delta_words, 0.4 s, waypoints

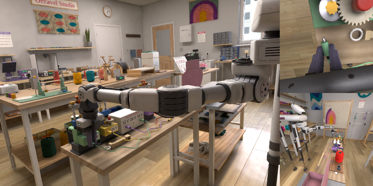R -234 367 760, -6 100 3, 58 1 81, 13. Camera 445, -1 21 98, 100 7 0

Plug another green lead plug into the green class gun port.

R left 2 away 1 cw 5 close 12
